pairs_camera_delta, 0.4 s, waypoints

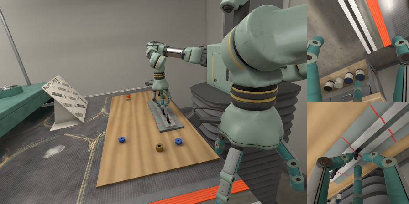R 52 10 926, 12 93 36, 89 -26 38, 24, tips 0 -20 146, 17 10 146, -17 10 146. L 172 140 308, 12 93 36, -19 -34 92, 142, tips 0 82 147, 71 -41 147, -71 -41 147. Base. Camera 436, -12 -93 -36

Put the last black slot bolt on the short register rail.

R: position x=-4 y=-77 z=+143 rotation rx=+0.0 ry=+0.1 rz=-0.1 grip=+1 thumb thumb_x=+0 thumb_y=+1 thumb_z=+0 index index_x=+0 index_y=+0 index_z=+0 middle middle_x=+0 middle_y=+0 middle_z=+0 | L: position x=+0 y=-1 z=+1 | base forward=+0 left=+0 turn_left=+0.0
